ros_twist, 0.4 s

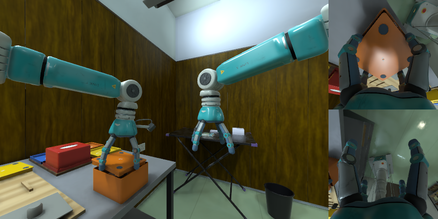R 594 -154 125, 0 2 -100, -83 -56 -1, 126, tips 0 -73 123, 72 0 123, 0 73 123, -72 0 123. L 564 137 85, -3 10 -99, -48 -87 -7, 116, tips 0 64 124, 62 0 125, 0 -65 125, -63 0 125. Base. Head 0 0. Camera 168 0 242, 100 0 0, 0 -100 0

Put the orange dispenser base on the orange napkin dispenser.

right_twist: {linear: {x: 0.000, y: 0.000, z: 0.000}, angular: {x: 0.00, y: 0.00, z: 0.00}}
right_gripper: {position: 0.126}
right_thumb: {thumb_x: 0.000, thumb_y: 0.000, thumb_z: 0.000}
right_index: {index_x: 0.000, index_y: 0.000, index_z: 0.000}
right_middle: {middle_x: 0.000, middle_y: 0.000, middle_z: 0.000}
right_ring: {ring_x: 0.000, ring_y: 0.000, ring_z: 0.000}
left_twist: {linear: {x: 0.005, y: -0.014, z: -0.001}, angular: {x: 0.00, y: 0.00, z: 0.00}}
left_gripper: {position: 0.101}
left_thumb: {thumb_x: 0.000, thumb_y: 0.000, thumb_z: 0.000}
left_index: {index_x: 0.000, index_y: 0.000, index_z: 0.000}
left_middle: {middle_x: 0.000, middle_y: 0.000, middle_z: 0.000}
left_ring: {ring_x: -0.002, ring_y: 0.000, ring_z: 0.000}
cmd_vel: {linear: {x: 0.000, y: 0.000}, angular: {z: 0.000}}
head: {pan: 0.00, tilt: 0.00}
